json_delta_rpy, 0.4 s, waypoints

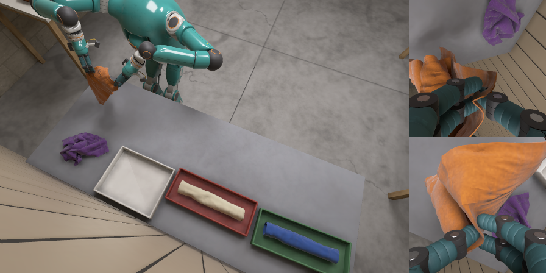R 509 -9 308, 26 13 -96, 69 67 28, 0, tips 0 -7 143, 12 7 145, -12 6 145. L 513 135 288, 51 -57 -65, 85 19 50, 0, tips 0 6 146, 12 -4 147, -12 -4 148. Base. Camera 940 769 1116, -39 -15 -91, -42 91 2

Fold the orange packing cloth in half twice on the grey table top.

{"right": {"position": {"x": 0.8, "y": -1.8, "z": 4.0}, "rotation": {"roll": 0.6, "pitch": -3.5, "yaw": 3.7}, "grip": 0.01, "thumb": {"thumb_x": 0.0, "thumb_y": 9.5, "thumb_z": -4.7}, "index": {"index_x": 0.0, "index_y": -9.0, "index_z": -4.1}, "middle": {"middle_x": 0.0, "middle_y": -6.7, "middle_z": -3.1}}, "left": {"position": {"x": -0.7, "y": 6.3, "z": 24.0}, "rotation": {"roll": 9.8, "pitch": -3.9, "yaw": 0.1}, "thumb": {"thumb_x": 0.0, "thumb_y": -15.4, "thumb_z": -7.4}, "index": {"index_x": 0.0, "index_y": 12.6, "index_z": -5.9}, "middle": {"middle_x": 0.0, "middle_y": 13.4, "middle_z": -6.5}}, "base": {"forward": 0.0, "left": -0.2, "turn_left": 0.0}}
